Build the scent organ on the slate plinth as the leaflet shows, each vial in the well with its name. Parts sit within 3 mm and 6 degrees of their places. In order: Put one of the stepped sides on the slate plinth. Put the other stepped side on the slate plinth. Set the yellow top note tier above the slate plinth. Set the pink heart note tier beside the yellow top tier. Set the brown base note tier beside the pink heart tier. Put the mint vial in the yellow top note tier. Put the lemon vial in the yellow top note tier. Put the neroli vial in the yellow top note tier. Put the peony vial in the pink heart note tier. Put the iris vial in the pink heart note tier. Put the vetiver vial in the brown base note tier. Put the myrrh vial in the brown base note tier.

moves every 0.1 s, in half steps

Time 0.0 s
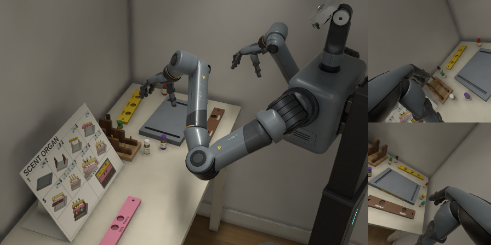C537 R576764693499600500419499559096t517487622i529606624m506607625r482607621e648786662 L489757625500600500580500440096t517513622i529394623m506393625r482393621e524756534

hold
R500496500 L500496500
R500484500e500486500 L500484500e500486500
R500470500e503468499 L500470500e501470498
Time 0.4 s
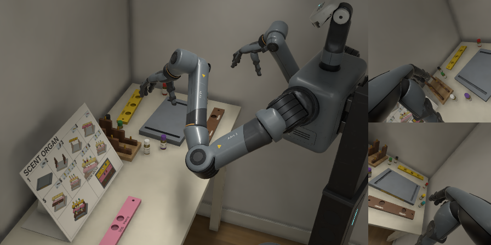C537 R576761693499600500419499559096t517487622i529606624m506607625r482607621e647785662 L489755625500600500580500440096t517513622i529394623m506393625r482393621e524755534

R500458500e500458500 L500458500e500458500
R503450499e494456504 L503450499e497454503
R501450498e492456503 L501448498e497456503
R500454500e495458502 L500454500e499458502
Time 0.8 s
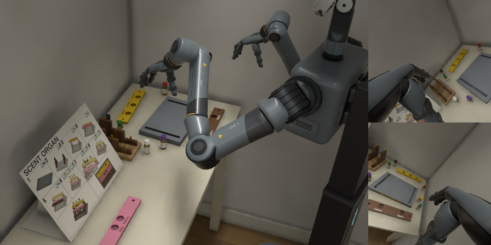C537 R577750693499600500419499559096t517487622i529606624m506607625r482607621e646775663 L489744625500600500580500440096t517513622i529394623m506393625r482393621e523745534

R500458500e499458502 L499458502e500458500
R500460500e503460499 L500460500e500460500
R500460500e503458499 L500460500e501458498
R500458500e500458500 L501458498e500458500
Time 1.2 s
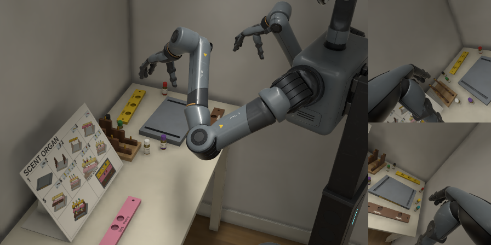C537 R576741693499600500419499559096t517487622i529606624m506607625r482607621e646766663 L489735625500600500580500440096t517513622i529394623m506393625r482393621e523736534

R500458500e500460500 L501458498e500458500
R500460500e503460499 L500460500e500460500
R500468500e509462495 L500468500e503462497
R500482500e512472492 L500482500e504474495
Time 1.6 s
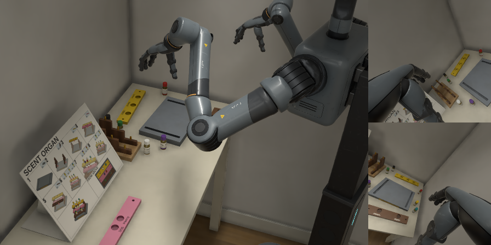C537 R576734693499600500419499559096t517487622i529606623m506607625r482607621e647757663 L489727625500600500580500440096t517513622i529394623m506393625r482393621e524727534

hold
hold
hold
hold
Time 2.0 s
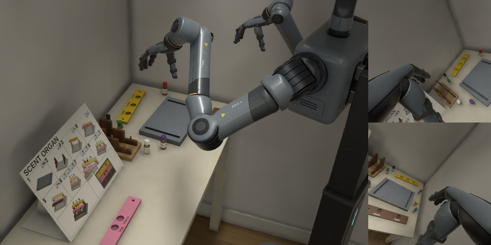C537 R576733693499600500419499559096t517487622i529606623m506607625r482607621e648756662 L489727625500600500580500440096t517513622i529394623m506393625r482393621e524726534

hold
R490498509 L505488493500508500500
R475498522 L508478482500516500500
R458498539 L510474461500530500500
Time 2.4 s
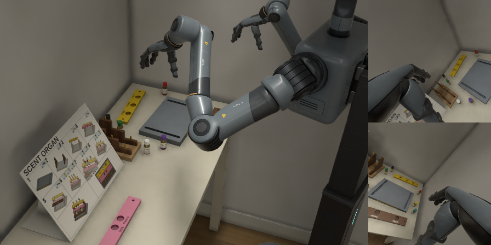C537 R574733695499600500419500559096t517487622i529606623m506607625r482607621e646755663 L490725623500600500577500436096t517513622i529394623m506393625r482393621e524726532

R444498550 L514478445500544500500
R450498542 L515484435500552500500
R467498527 L514488432500558500500
R486498513 L521490431500562500500
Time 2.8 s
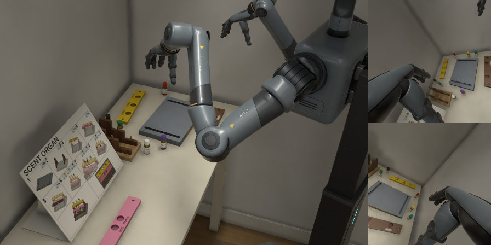C537 R563733704500600499419500559096t517487622i529606623m506607625r482607621e639752669 L494721608499600500542500409096t517513622i529394623m506393625r482393621e529726520

L526492428500562500500
L527494431501562498500
L526496428499562497500
L521498429498558499500e517490464
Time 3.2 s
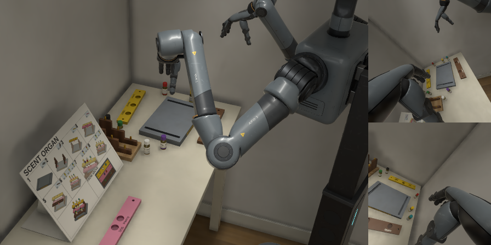C537 R563733704499600500419499559096t517487622i529606623m506607625r482607621e638751669 L499720593499600501497501400096t517513622i529394623m506393625r482393621e534727512

L519500434498550499500e515470450
L515500448498536499500e514466452
L511498463498520499500e510480472
L506498481499510497500e505494489
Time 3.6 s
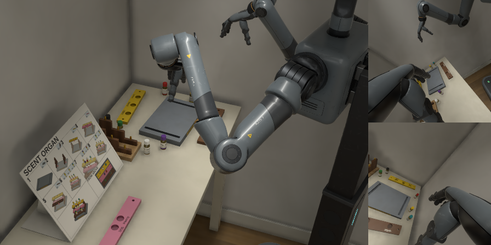C537 R563733704499600500419499559096t517487622i529606623m506607625r482607621e638751669 L502720583499600500474500403096t517513622i529394623m506393625r482393621e538722503

hold
L499500502
hold
B501500501
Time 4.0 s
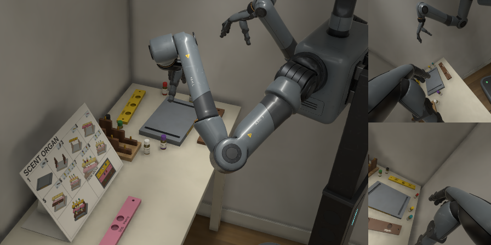C537 R563733704499600500419499559096t517487622i529606623m506607625r482607621e638751669 L502720583500600500474500404096t517513622i529394623m506393625r482393621e538722503

B505500508
B513500521
R496502500 L496502500 B522501536
L491504501 B530501549
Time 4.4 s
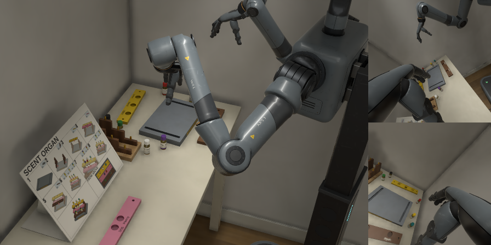C537 R549733702499600500415499553096t517487622i529606623m506607625r482607621e629751672 L498719576500600500481500402096t517513622i529394623m506393625r482393621e538722500

R487504501 B537502559
L494502500500498500500 B543503567
L497500497 B546503572
L500500496 B546503572
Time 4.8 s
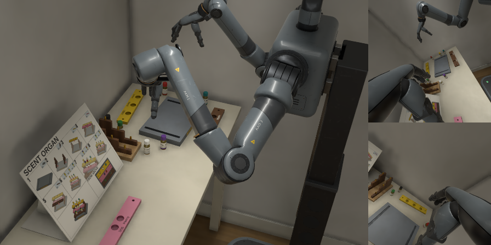C537 R508733692499600499406499534096t517487622i529606623m506607625r482607621e595751679 L484720558500600500502500400096t517513622i529394623m506393625r482393621e540722492

B545503571
B542503566
B538502558
B531502547
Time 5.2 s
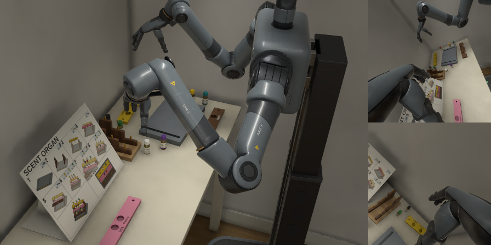C537 R474733675500600500401500516096t517487622i529606623m506607625r482607621e560751678 L475720538500600500522500402096t517513622i529394623m506393625r482393621e544722484

L504498502 B523501534
B514501519
R509496504 L507496503 B505500508
L508496506 B500500513
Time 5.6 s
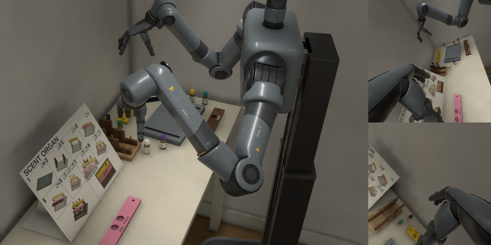C537 R464733669500600500401500510096t517487622i529606623m506607625r482607621e548751677 L474720533500600500527500404096t517513622i529394623m506393625r482393621e545722482

L507496503 B499500530
L503498497 B499500549
R497500492 B500500561
R496500490 L498504490 B500500564
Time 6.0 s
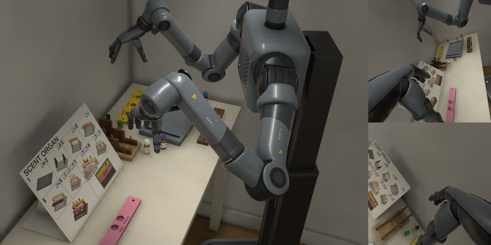C537 R456733650499600499400499495096t517487622i529606623m506607625r482607621e538751671 L485720517500600500541500409096t517513622i529394623m506393625r482393621e560722478

B500500560
B500500550
B500500534
R501500507 B500500516
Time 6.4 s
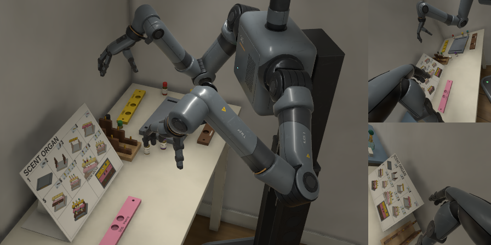C537 R450733632500600500402499483096t517487622i529606623m506607625r482607621e527751662 L497720503500600500552500415096t517513622i529394623m506393625r482393621e579722475

R500502506 L495500507500502500500
L494500504
hold
hold
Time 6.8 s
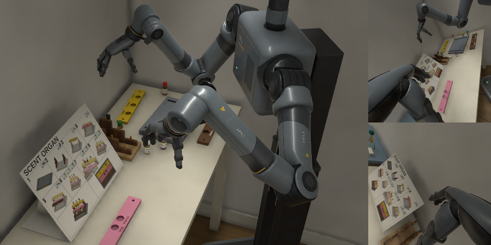C537 R450733632500600499402500482096t517487622i529606623m506607625r482607621e527751662 L496720504500600500552500415096t517513622i529394623m506393625r482393621e579722474

hold
hold
hold
hold
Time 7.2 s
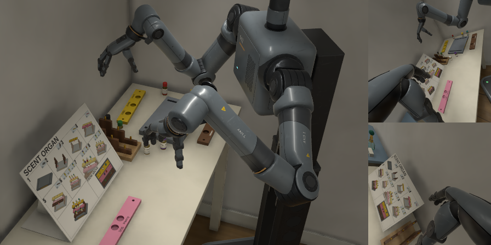C537 R450733632500600499402499482096t517487622i529606623m506607625r482607621e527751662 L496720504500600500552500415096t517513622i529394623m506393625r482393621e579722475

R490500513500508500500t500504501i500496501m500496500r500496500
R478502526498518499500t500509502i499491501m500490500r501490500
R465510542496534498500t500511501i499489501m500488500r501488500
R456520553496550498500t500512501i499488500m500488500r501489500
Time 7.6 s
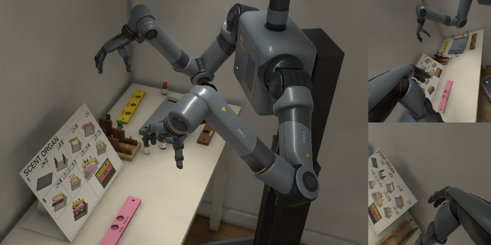C537 R445735639500600497400500501082t517497624i528595625m506597625r483596621e526751662 L497720504500600500552500415096t517513622i529394623m506393625r482393621e579722474

R456534553496560498500t500512500i499488500m500488500r501488500
R461548546496564498500t500511500i499488500m500488500r501488500
R468556539496566498500t500511500i499488500m500488500r501488500
R474560530496566500500t500511500i499488500m500488500r501488500
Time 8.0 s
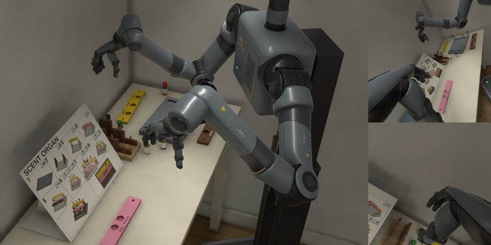C537 R436745648501600493412504548054t517510624i527581625m506582625r484582621e526751660 L496720504500600500552500415096t517513622i529394623m506393625r482393621e579722474

R480562522497566503500t500510500i499488500m500488500r501488500
R485566520497566503500t500509500i499489500m500488500r501488500e503504477
R487568516497566501500t500509500i499494500m500495500r500495500e499500493
R490568513497568503500t500508500i500496500m500495500r500495500e494498489
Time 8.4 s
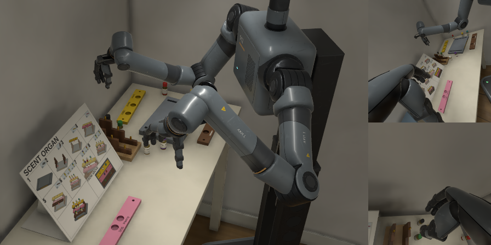C537 R433760652496599491446505584032t517521624i526569625m506570625r485570621e526752655 L497720504500600500552500415096t517513622i529394623m506393625r482393621e579722474

R491568511497566503500t500508498i499493498m500497499r500498500e492498473
R494572508497566503500t500501500i500499500m500498500e490498461
R495572507496566505500t500503500i500498500m500499500e488496460
R496576505498566506500t501512497i500495499m500497499
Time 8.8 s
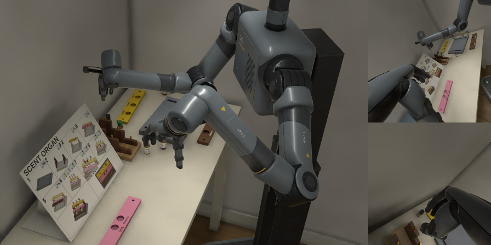C537 R432774653490599491487508599025t517526623i525566624m506568624r486568621e524751648 L496720504500600500552500415096t517513622i529394623m506393625r482393621e579722474

R497578503498562506500t500502500i500500499m500499500
R498576504498554504500t500497500i500503500
R499560502498538504500t499493502m500501501
R500540500501524503500
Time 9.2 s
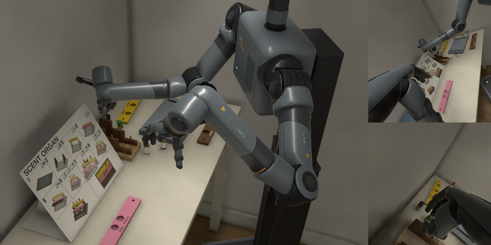C537 R431791654484599495528510596024t517527623i525567624m506567625r486568621e521749641 L496720504500600500552500415096t517513622i529394623m506393625r482393621e579722474

R502520501502512501500
hold
hold
hold
R498506499
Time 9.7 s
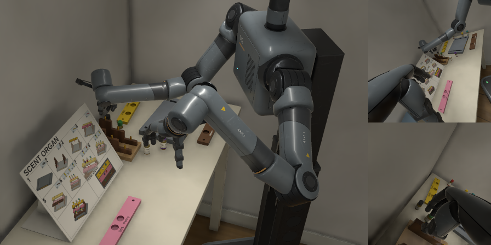C537 R431792654484599496531509595025t517526624i525567624m506567625r486568621e520748640 L496720504500600500552500415096t517513622i529394623m506393625r482393621e579722474

R497516497497500501500
R497530497
R501544498
R500550500
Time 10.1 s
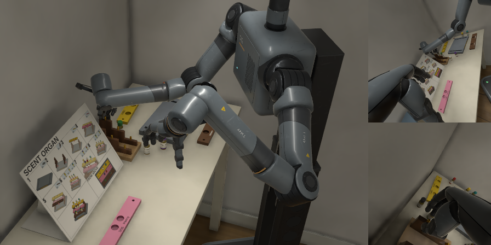C537 R430799653484599495531510595025t517526624i525567624m506567625r486568621e520748640 L496720504500600500552500415096t517513622i529394623m506393625r482393621e579722474

R500548500
R500536500
R502524501
R500512500
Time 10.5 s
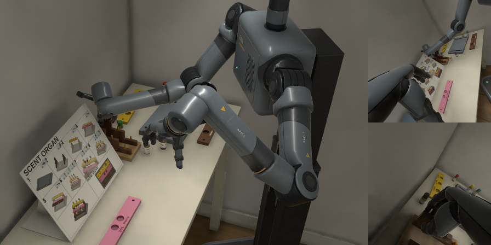C537 R430807653484599495531510595025t517526624i525567624m506567625r486568621e519748640 L496720504500600500552500415096t517513622i529394623m506393625r482393621e579722474

hold
hold
hold
R502500501t500507500i500497501m500495500r500495500
hold
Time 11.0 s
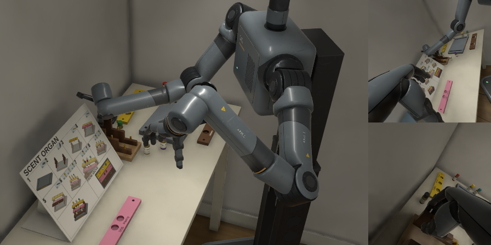C537 R430807653483598495531510595023t517527624i525567625m506566625r486567621e519748640 L496720504500600500552500415096t517513622i529394623m506393625r482393621e579722474

Ri500496500m500494500r500494500
Rt500506500i499493500m500494500r501494500
Rt500505500i499493500m500494500r500494500
Rt500505500m500494500r501494500
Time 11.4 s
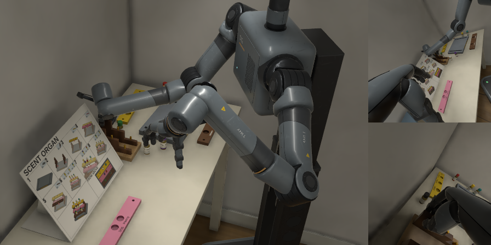C537 R431807653483598495531510595010t517534624i525560625m506560625r486560621e519748640 L496720504500600500552500415096t517513622i529394623m506393625r482393621e579722474

Rt500500499i499493499m500500499r500499500
Rt501509497i500495498m500497498r500498499
Rt502521492i499490496m500495497r500496499
Rt504532487i499486494m500492497r500495498
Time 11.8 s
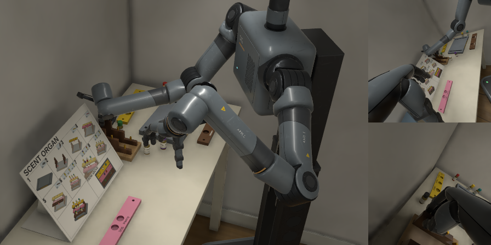C537 R431807653484598495531510595008t516534624i524558625m506558625r486558621e519748640 L496720504500600500552500415096t517513622i529394623m506393625r482393621e579722474

R500494500t504532486i499484493m500491496
R500482500r500494498
R502462501
R507438505
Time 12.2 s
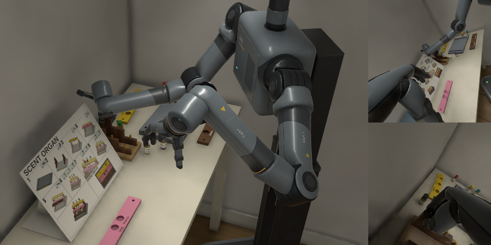C537 R431803654483598495531510595006t516535624i524558625m506558625r486558622e520748640 L496720504500600500552500415096t517513622i529394623m506393625r482393621e579722474

R522426520
R546428545499502497500
R567444567e549528538
R578466583499504497500
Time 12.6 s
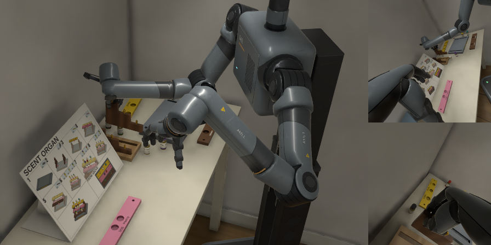C537 R439789662484598494532511594006t516536623i525558625m506558625r487557622e528753644 L496720503500600500552500415096t517513622i529394623m506393625r482393621e579722474

R584484590
R585496588500504496500
R585500588
R585502588501504498500
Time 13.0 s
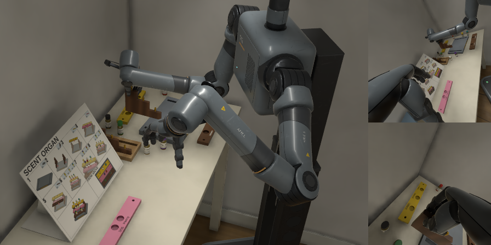C537 R458787682485599495534510593006t516536623i525558625m506558625r487557622e543758652 L496720504500600500552500415096t517513622i529394623m506393625r482393621e579722475

R585502588501504498500e571510538
R584500590
R584500590499504497500
R586502589499504497500
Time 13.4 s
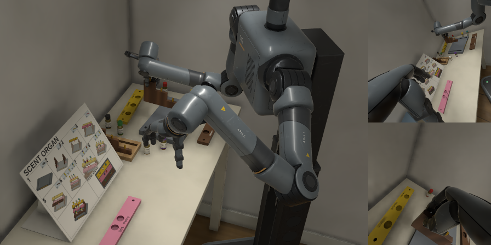C537 R476787701485599495537510593006t516536623i525558625m506558625r487557622e559760660 L496720504500600500552500415096t517513622i529394623m506393625r482393621e579722475

R585506586502504496500
R583516585e571488538
R572532576501502498500e571482547
R559552562499502497500t504529487i499483493r500493497e560480538
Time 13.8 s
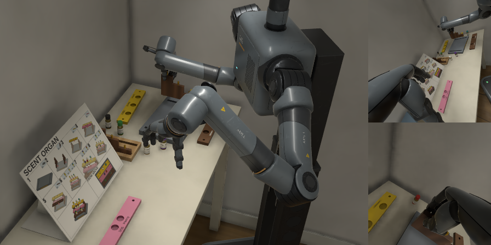C537 R492789718487599496538509592006t517536623i525558625m506558625r487557622e574758667 L496720504500600500552500415096t517513622i529394623m506393625r482393621e579722474

R539556540e540484523
R519542517500502500500e523490516
R506524502e511494509
R500512500
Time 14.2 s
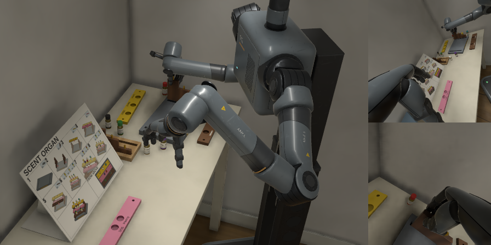C537 R499800725487599495539510591006t517536623i525558625m506558625r487557621e580755671 L497720504500600500552500415096t517513622i529394623m506393625r482393621e579722475

hold
hold
hold
R500502500503496499500
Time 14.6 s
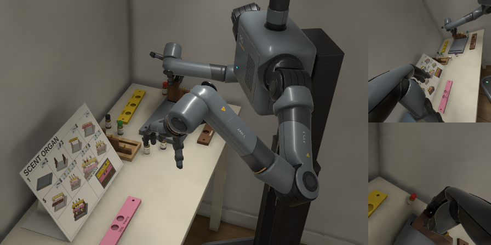C537 R499801725487599495539509591006t517536623i525558625m506558625r487557621e580755671 L497720504500600500552500415096t517513622i529394623m506393625r482393621e579722475

R500506500506490496500
R501508498506490496500
R501508498
R500510500
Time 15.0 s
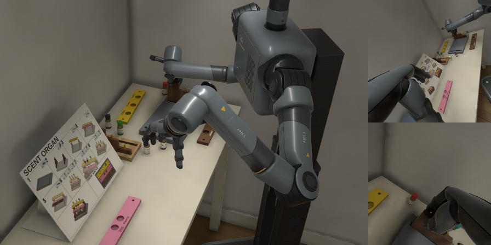C537 R499802725489599498535505594006t517536623i525558625m506558625r487557621e581754672 L496720504500600500552500415096t517513622i529394623m506393625r482393621e579722475

R499510502
R497508501
R496504500
R495502502
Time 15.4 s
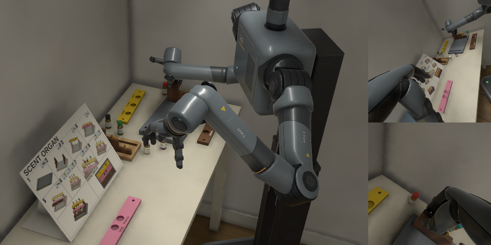C537 R499804725489599498535505594006t517536623i525558625m506558625r487557621e580755671 L496720504500600500552500415096t517513622i529394623m506393625r482393621e579722475

R497502501501500503500
R503506497502500505500
R506508496502500505500
R508508497502500505500
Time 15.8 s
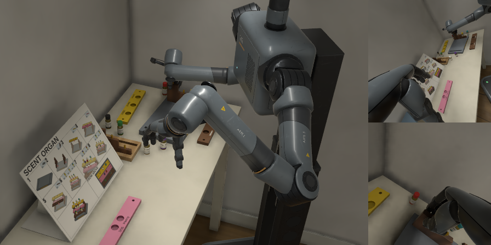C537 R499805725487599499534505594006t517536623i525558625m506558625r487557621e582755670 L496720504500600500552500415096t517513622i529394623m506393625r482393621e579722475

hold
R503502499
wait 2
Rt502518494i499489496m500495498r500496499
R500500500t500503499i500498499m500499499r500499500
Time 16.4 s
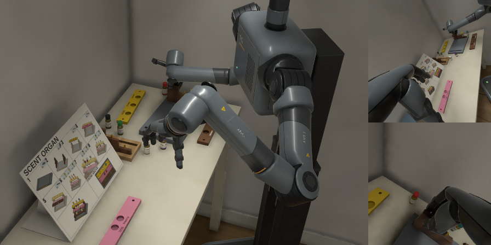C537 R500806725485599500534505594007t517535624i525559625m506558625r487557621e583754670 L496720504500600500552500415096t517513622i529394623m506393625r482393621e579722475

Rt500499500i500501500m500501500r500501500
R500496500t500499500i500502500m500502500r500502500
R500488500t500499500i500502500m500502500r500502500
R499474502t500498500i500502500m500503500r500503500
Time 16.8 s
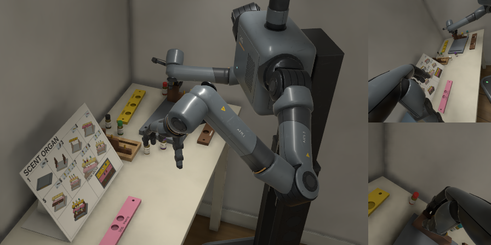C537 R500804725485599500534505594011t517533624i525561625m506560625r486559622e583754670 L496720504500600500552500415096t517513622i529394623m506393625r482393621e579722475

R499456502t500493500i501507500m500507500r499508499
R496438500500496500500t500493500m500507500r499509499e505494515
R478420495501478498500e502490531
R456410490503460497500e495486542
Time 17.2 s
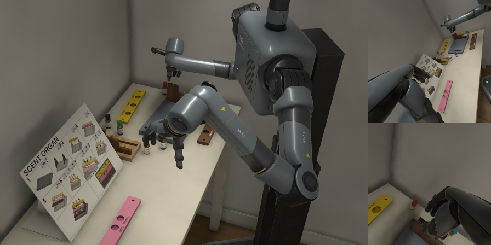C537 R496789724486599499524504597025t517526624i525568625m506567625r486568621e583753673 L497720504500600500552500415096t517513622i529394623m506393625r482393621e579722474

R430428481503446497500e482486547
R410454473503438497500e471486548
R407478463503436497500e471486544
R415490460504436500500e477484538
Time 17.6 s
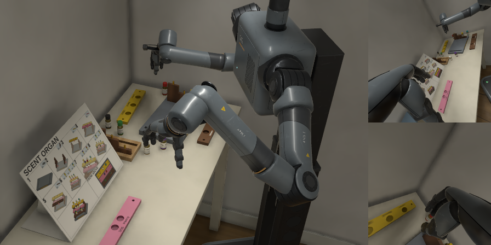C537 R478780717489599497478501598026t517526624i525568625m506568625r486568621e578750683 L496720504500600500552500415096t517513622i529394623m506393625r482393621e579722474

R421496456504434500500e481482535
R426498454504434500500e481482535
R431500452504434502500e482480533
R434502450503434503500e480480533
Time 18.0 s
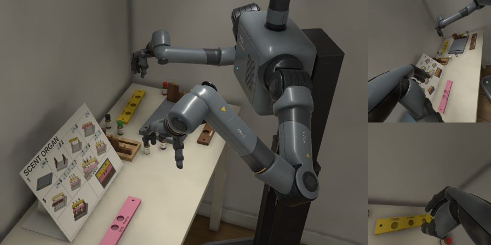C537 R464780708492600496438498579026t517526624i525568625m506568625r486568621e573746691 L497720504500600500552500415096t517513622i529394623m506393625r482393621e579722474

R436502447503434503500e478478532
R440502442503434503500e473476532
R446500443503434503500e471474533
R449500441502434505500e466472534
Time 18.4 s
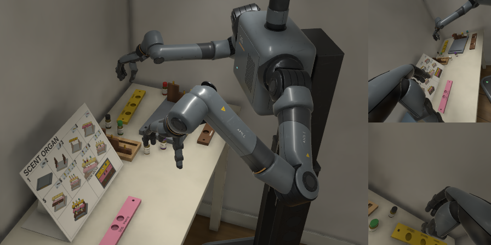C537 R449780694492600495406494533026t517526624i525568625m506568625r486568621e566741699 L496720504500600500552500415096t517513622i529394623m506393625r482393621e579722474

R453500437502436505500e463468532
R454500433502434505500
R458502430501434507500
R460502429500434506500
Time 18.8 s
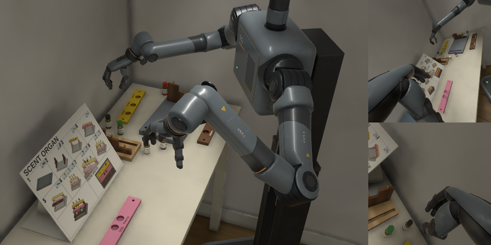C537 R439780679491599494402490484026t517526624i525568625m506568625r486568621e557733705 L496720504500600500552500415096t517513622i529394623m506393625r482393621e579722475

R464500426500436506500
R468498421500436506500
R472502417498436506500
R474504413498436506500
